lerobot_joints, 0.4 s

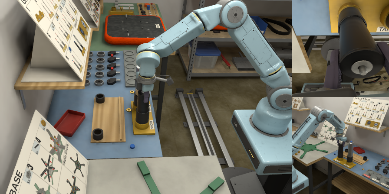R joints 19 38 24 89 -36 66 -19, 615 -31 175, -1 0 -100, 20 -98 0, 49. Torso joints 470. Camera 740 858 848, -11 -80 -59, -99 10 6
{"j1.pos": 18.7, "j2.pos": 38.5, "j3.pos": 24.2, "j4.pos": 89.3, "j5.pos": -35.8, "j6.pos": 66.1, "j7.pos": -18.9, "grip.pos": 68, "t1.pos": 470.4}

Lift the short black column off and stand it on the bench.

{"j1.pos": 18.8, "j2.pos": 36.0, "j3.pos": 24.5, "j4.pos": 86.8, "j5.pos": -36.0, "j6.pos": 71.9, "j7.pos": -22.2, "grip.pos": 54, "t1.pos": 470.6}
